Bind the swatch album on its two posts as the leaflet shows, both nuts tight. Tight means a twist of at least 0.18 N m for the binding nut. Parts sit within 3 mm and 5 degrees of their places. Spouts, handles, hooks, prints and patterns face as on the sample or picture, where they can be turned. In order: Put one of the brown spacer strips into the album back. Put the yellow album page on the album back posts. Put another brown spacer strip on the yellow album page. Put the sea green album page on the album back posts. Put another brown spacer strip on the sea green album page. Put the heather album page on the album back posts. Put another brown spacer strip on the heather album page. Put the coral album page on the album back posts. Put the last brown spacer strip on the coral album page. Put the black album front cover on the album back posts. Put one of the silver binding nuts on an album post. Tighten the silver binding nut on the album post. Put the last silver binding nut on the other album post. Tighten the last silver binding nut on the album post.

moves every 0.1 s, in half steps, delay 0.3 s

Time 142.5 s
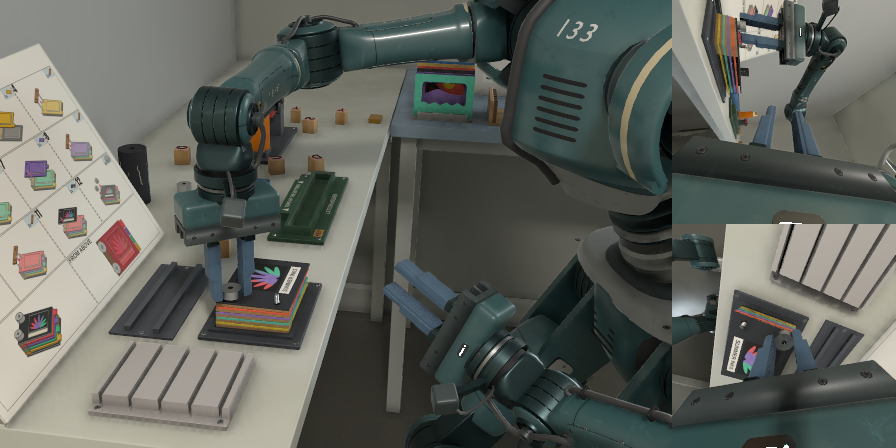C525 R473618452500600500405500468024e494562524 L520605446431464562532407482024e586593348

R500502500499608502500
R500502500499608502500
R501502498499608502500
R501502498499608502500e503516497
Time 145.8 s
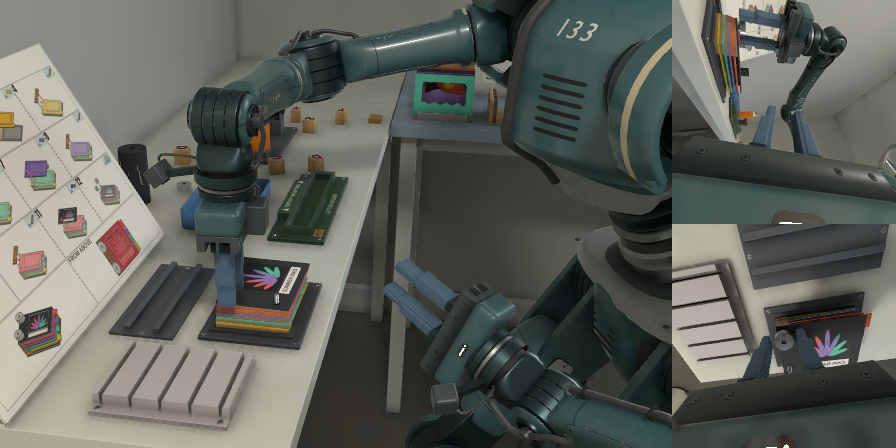C525 R473618452500600500500500600034e495567524 L520605446431464562532407482024e586593349

R500500500501394498500
R500500500500394500500
R499500502500394500500
R499498502501394498500
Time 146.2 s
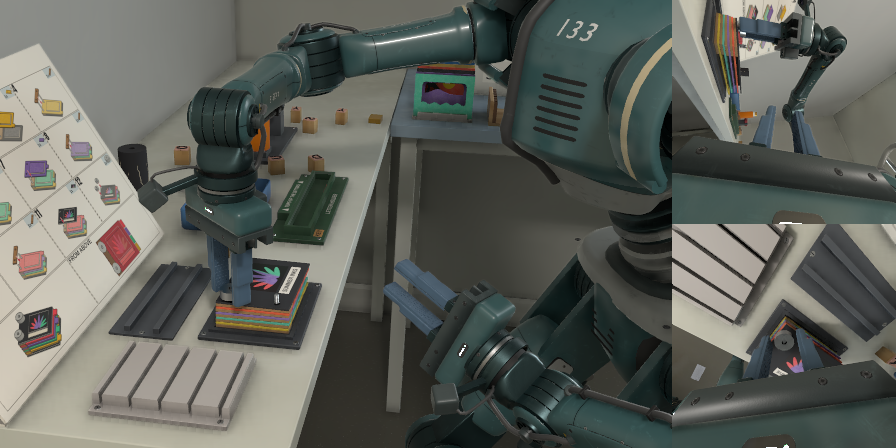C525 R473618452500600500429500570034e495565524 L520605446431464562532407482024e586593349

R500500500501394498500
R500500500500394500500
R500500500500394500500
R500500500501396498500
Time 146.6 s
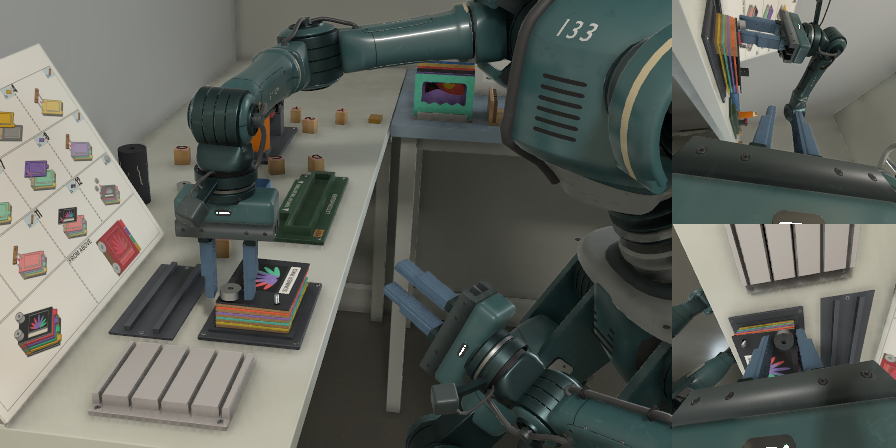C525 R473618452500600500400500499034e494563524 L520605446431464562532407482024e586593349

R500500500501394498500
R500500500501394498500
R500500500500394500500
R498500499500394500500
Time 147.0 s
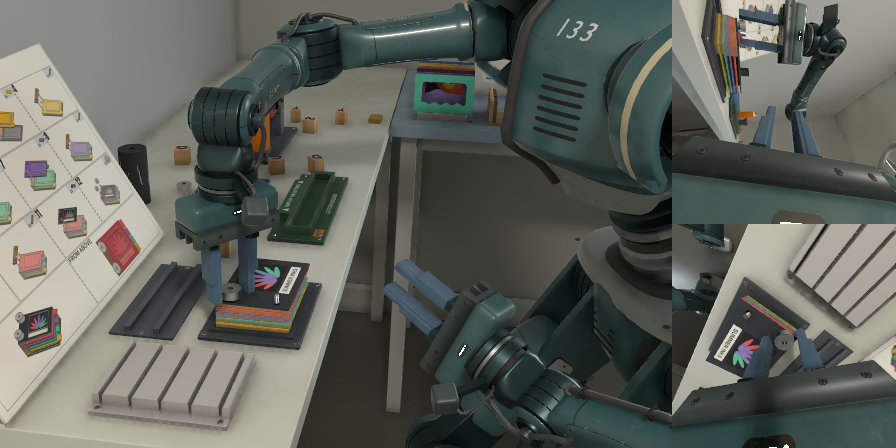C525 R473618452500600500430500429034e494561524 L520605446431464562532407482024e586593349

R498500499501394498500
R500500500501394498500
R500500500500394500500
R500500500500402500500
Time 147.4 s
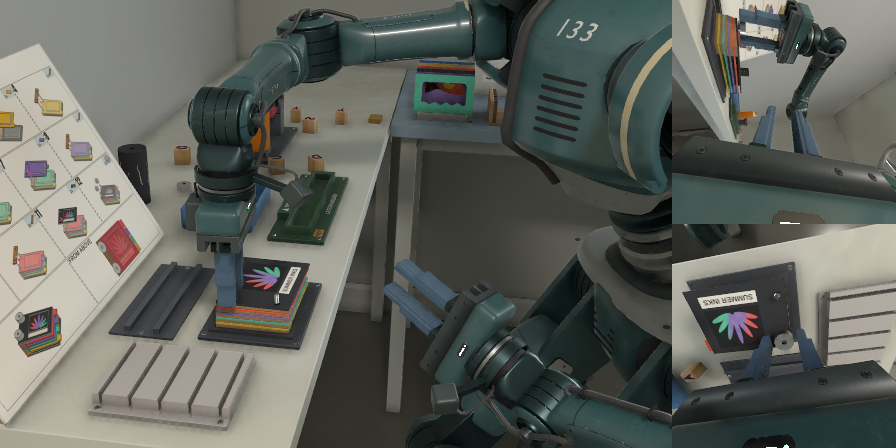C525 R473618452500600500501500400034e494560524 L520605446431464562532407482024e586593349

R500500500500412500500
R500500500500432500500
R500500500502454501488
R500500500502482501500
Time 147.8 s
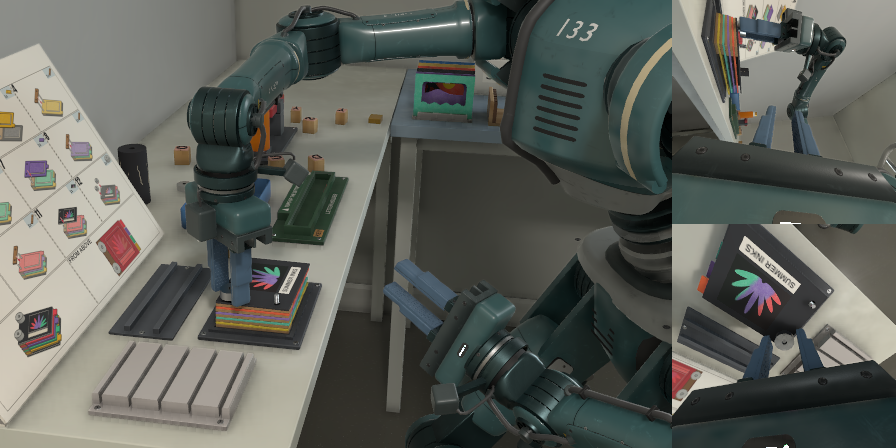C525 R473618452500600500569500428034e494559524 L520605446431464562532407482024e586593349

R500500500500510500500
R499500502500552500500
R500500500500588500500
R500500500498604499500
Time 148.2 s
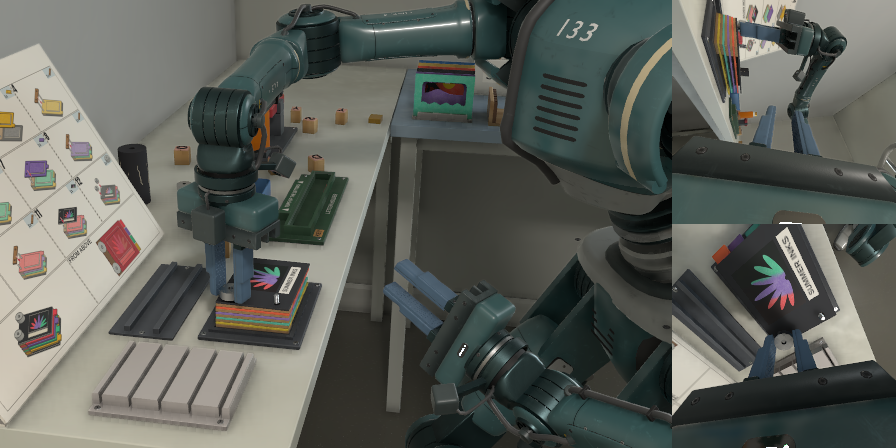C525 R473618452499600500585501448024e494558524 L520605446431464562532407482024e586593349

R500500500498606501500e501510504
R500500500499608502500
R502500501500608500500
R502500501500606500500
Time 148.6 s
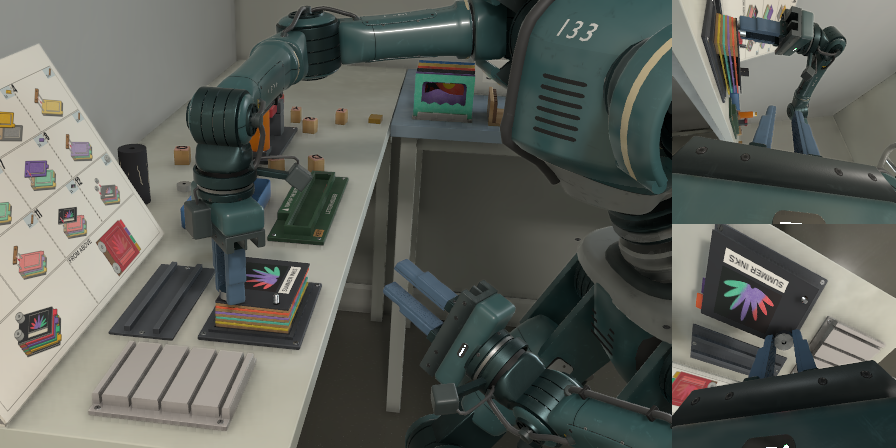C525 R473618452500600500538500408024e494559524 L520605446431464562532407482024e586593349

R500500500499606502500
R501500498499606502500
R501500498499608502500
R500500500499608502500
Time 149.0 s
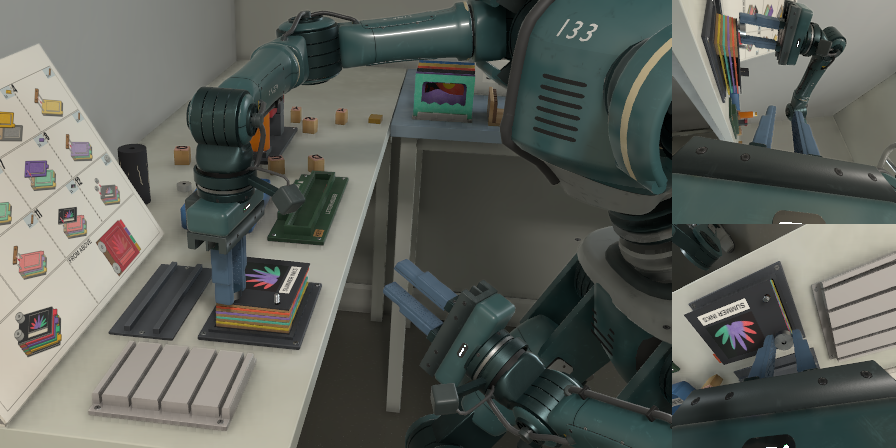C525 R473618452500600500461500408024e494561524 L520605446431464562532407482024e586593349

R500502500499606502500
R500502500499606502500
R500502500499606502500
R500502500499606502500
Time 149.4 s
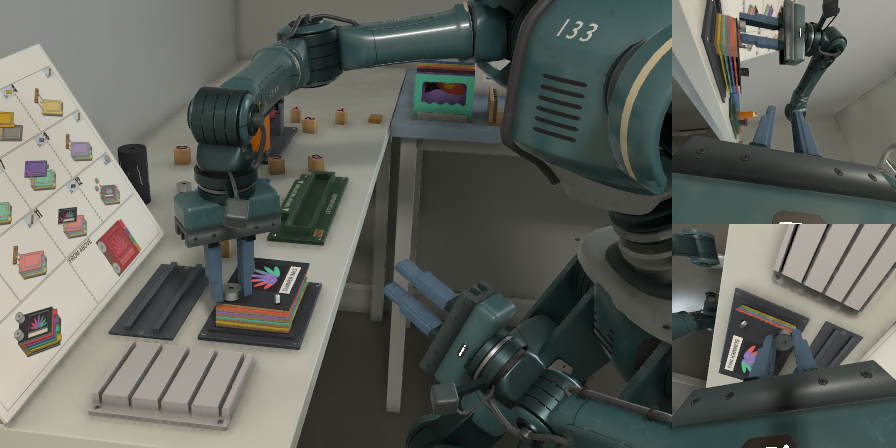C525 R473618452500600500407500464024e494562524 L520605446431464562532407482024e586593349

R500502500499606502500e502516499
R500502500499606502500
R500502500499608502500
R501502498499608502500
